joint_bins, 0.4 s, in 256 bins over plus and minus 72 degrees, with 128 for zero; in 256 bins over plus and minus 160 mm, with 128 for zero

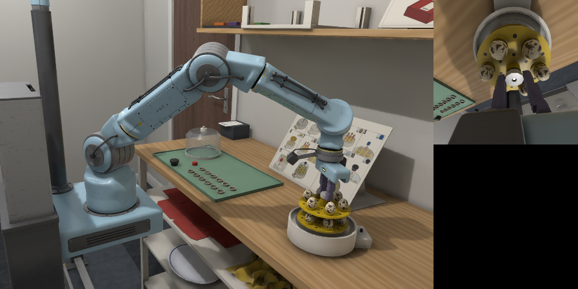R joints 58 46 24 74 -40 75 -30, 494 -431 139, 0 1 -100, -39 -92 -1, 27. Torso joints 524. Base. Camera -208 -975 514, 53 80 -30, 84 -54 4

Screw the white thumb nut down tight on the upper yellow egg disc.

118 129 110 122 141 130 203 64 127 128 128 128
